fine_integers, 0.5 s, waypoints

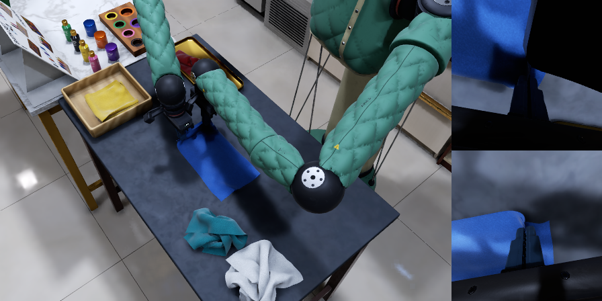R 687 -71 37, -6 4 -100, 12 -99 -5, 2. L 587 -87 34, 4 1 -100, 11 -99 0, 2. Base. Camera 992 712 1104, -30 -50 -81, -86 51 0
68685,-7096,3665,-30899,-1817,828,175,58704,-8713,3431,-31305,-1787,-631,184,0,0,0

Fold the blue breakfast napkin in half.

68643,-9207,2271,-30643,-1814,805,3788,58534,-9106,1899,-31298,-1775,-831,557,-2,2,0
